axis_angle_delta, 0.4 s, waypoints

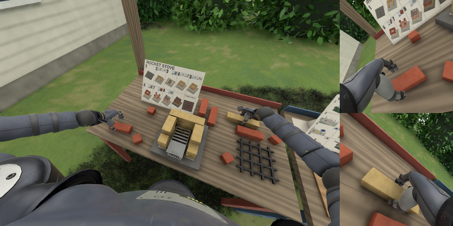R 637 -376 829, -1 -1 -100, 98 -21 -1, 41, tips 15 19 125, 24 75 126, 6 75 125, -9 40 60, -21 40 54. L 417 406 872, 0 0 -100, -100 4 0, 65, tips 15 -7 124, 24 -87 125, 6 -87 125, -10 -40 66, -21 -39 60. Base. Camera 123 15 1465, 59 12 -80, 21 -98 0

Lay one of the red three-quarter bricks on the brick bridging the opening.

right position: -0.8 1.4 6.7; rotation: 0.13 -0.99 -0.01 0.3; gripper: 2.7; thumb: 0.3 3.5 -1.2; index: -0.2 -2.0 -0.5; middle: 0.0 -2.0 -0.7; ring: 0.0 0.1 -0.3; little: 0.0 0.1 -0.3
left position: 0.0 0.0 0.0; thumb: 0.0 0.0 0.0; index: 0.0 0.0 0.0; middle: 0.0 0.0 0.0; ring: 0.0 0.0 0.0; little: 0.0 0.0 0.0
base: 0.0 0.0 0.0
